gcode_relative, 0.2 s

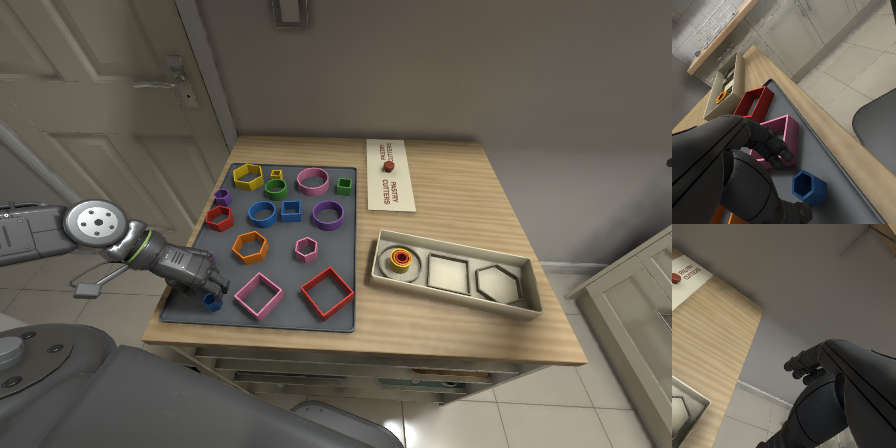R 466 -293 321, 0 0 -100, 100 0 0, 81, tips 13 -10 103, 18 89 104, 3 90 105, -11 90 102, -24 88 86. L 256 326 58, 0 0 -100, -26 97 0, 40, tips 13 -13 105, 20 -65 105, 6 -66 105, -8 -34 56, -17 -33 50. Base. Head 18 51. Camera 124 24 529, 60 20 -77, 32 -95 0

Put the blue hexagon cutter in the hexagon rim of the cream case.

T2 G91 G1 X0.3 Y-0.8 Z-13.9 A0.0 B0.0 C0.0 S39.6
